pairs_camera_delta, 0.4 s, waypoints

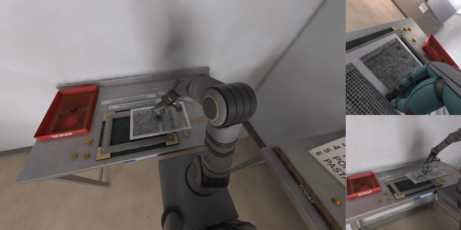R -81 12 666, -2 59 81, -98 16 -14, 5, tips 13 30 104, 20 48 105, 5 48 105. Base. Head -12 54. Camera 629, 0 -58 -81

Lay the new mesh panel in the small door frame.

position x=-105 y=+19 z=-4 rotation rx=-0.1 ry=-0.7 rz=+0.0 grip=-5 thumb thumb_x=+5 thumb_y=+39 thumb_z=-26 index index_x=-4 index_y=-24 index_z=-13 middle middle_x=-1 middle_y=-19 middle_z=-12 | head pan=-0.1 tilt=+0.0
